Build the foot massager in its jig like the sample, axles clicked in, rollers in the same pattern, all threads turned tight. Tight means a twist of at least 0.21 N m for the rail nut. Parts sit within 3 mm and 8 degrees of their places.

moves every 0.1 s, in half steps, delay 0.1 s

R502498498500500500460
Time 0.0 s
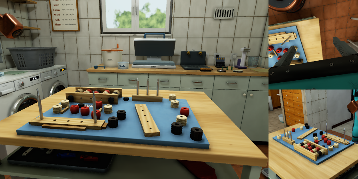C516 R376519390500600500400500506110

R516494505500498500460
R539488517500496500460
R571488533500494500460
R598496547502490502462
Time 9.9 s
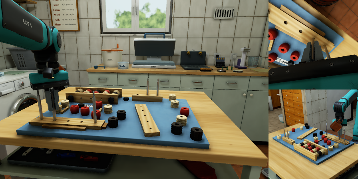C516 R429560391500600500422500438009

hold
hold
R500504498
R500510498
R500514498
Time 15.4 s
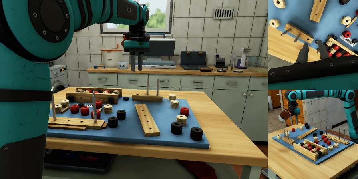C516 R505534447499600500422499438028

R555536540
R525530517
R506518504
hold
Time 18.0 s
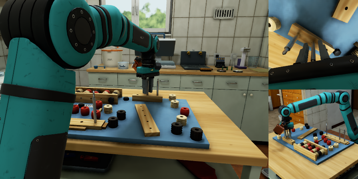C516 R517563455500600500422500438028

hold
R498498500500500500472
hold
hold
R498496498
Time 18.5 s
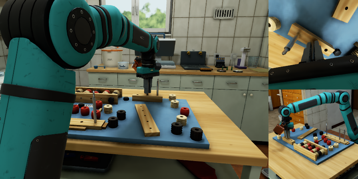C516 R517563455500600500422500438009

R498484498
R498460498
R496430498
R494404496
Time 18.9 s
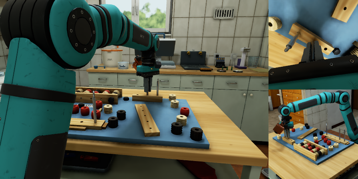C516 R517560455500600500422500438009

R474398487
R443408474
R410434455
R388468440
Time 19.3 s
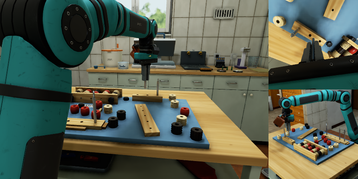C516 R512545453500600500422500438009

R381494424
R383510414
R387514404
R394514398
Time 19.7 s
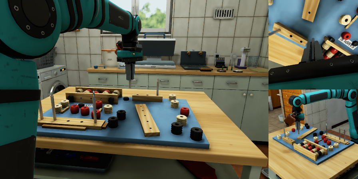C516 R491544439500600500422500438009

R396514396
R398514394
R398514394
R398514394
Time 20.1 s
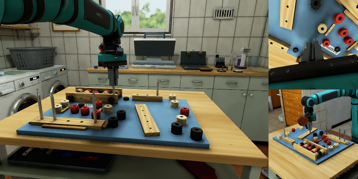C516 R476547424500600500422500438009

R400514394
R400516394
R400516394
R400516394
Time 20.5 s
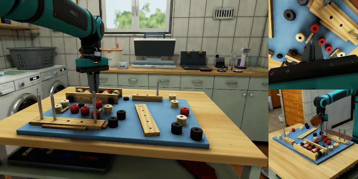C516 R459550407501600500422500438009

R405516401
R419520413
R440522438
R467526465
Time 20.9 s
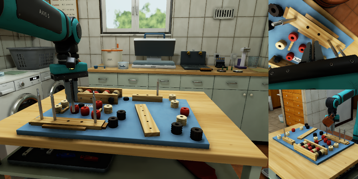C516 R443554390501600500422500438009

R487520486
hold
R500504498
hold
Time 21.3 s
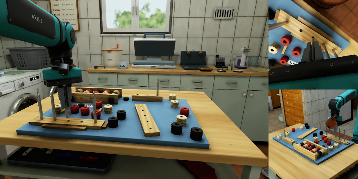C516 R442556389500600500422500438009

hold
hold
hold
R502498498
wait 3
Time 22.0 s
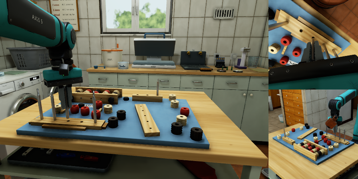C516 R442557389500600500422500438009

R500502500
R500506500
R500512500
R500514498
R500514498
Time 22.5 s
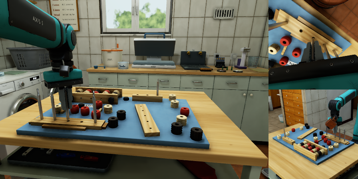C516 R442558389500600500422500438009

R500512498
R500508498
hold
hold
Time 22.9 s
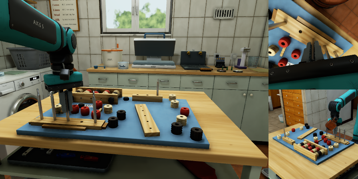C516 R442560389500600500422500438009

hold
R500504498
R500510498
R500514498
R500514498
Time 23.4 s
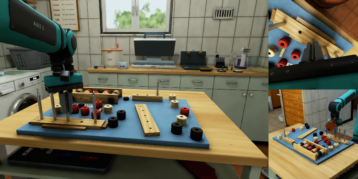C516 R442562389500600500422500438009

R500512498
R500516500
hold
hold
hold
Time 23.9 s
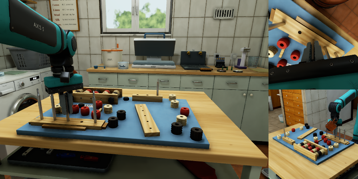C516 R442562389500600500422500438009

R502506498
R502498498
R500494498
R500490498
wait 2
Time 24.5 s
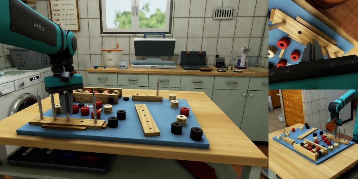C516 R442562389500600500422500438009

hold
hold
R500498498
R500502498
hold
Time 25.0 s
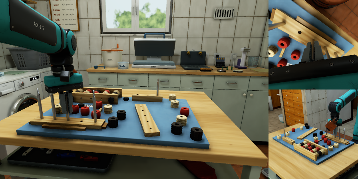C516 R442562389500600500422500438009

hold
hold
R500498498500500500519
hold
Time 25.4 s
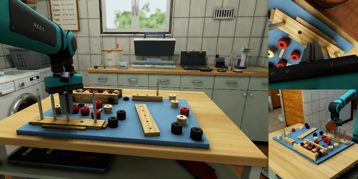C516 R442562389500600500422500438010

hold
hold
R500492498
R500466498
R500434498
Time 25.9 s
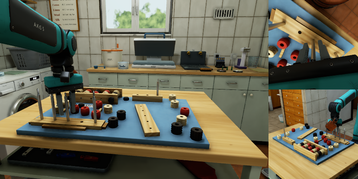C516 R442561389500600500422500438028

R500396498
R502370500
R504354502
R512354506
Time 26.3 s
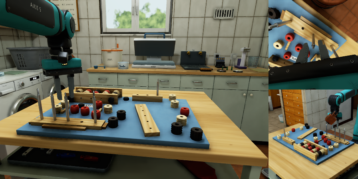C516 R442545389500600500422500438028

R537376525
R568406548
R598448571
R613482582
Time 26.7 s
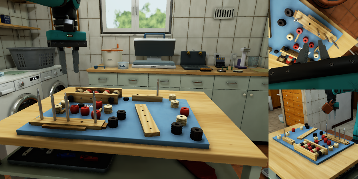C516 R451525396500600500422500438028

R621504586
R623514586
R625518588
R625520588
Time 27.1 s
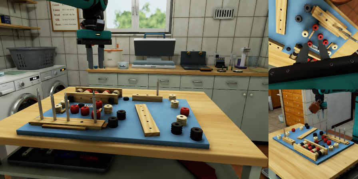C516 R468526408499600500422499438028

R623520588
R623518588
R621518588
R623518588
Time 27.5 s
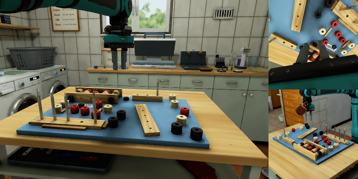C516 R488529423499600500422499438028

R621518586
R621518586
R619518586
R619520586
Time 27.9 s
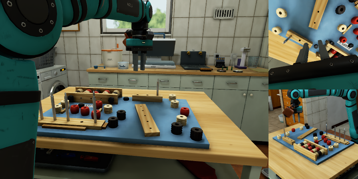C516 R508532438499600500422499438028

R613524582
R601530574
R570536551
R539536527
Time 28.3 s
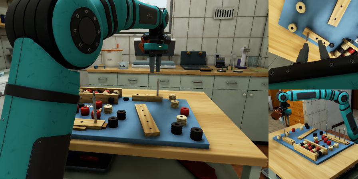C516 R526537451499600500422499438028

R514524508
hold
hold
hold
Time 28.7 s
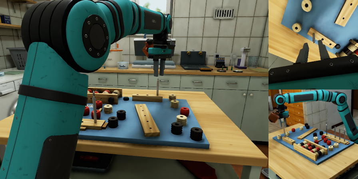C516 R530541454500600500422499438028

hold
hold
hold
R494496498
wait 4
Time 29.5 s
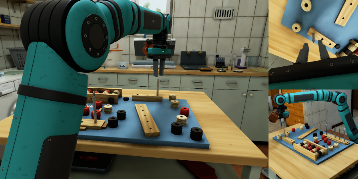C516 R529541454500600500422500438028

R498526498
R498554498
R498584498
R496592498
R496590498
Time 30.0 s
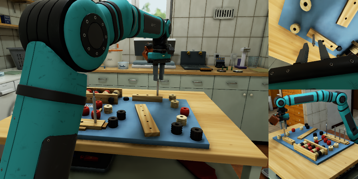C516 R529550454500600500422500438028

R496578498
R498552498
hold
hold
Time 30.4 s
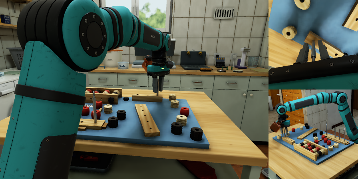C516 R529562454500600500422500438028

hold
hold
R498498498500500500472
hold
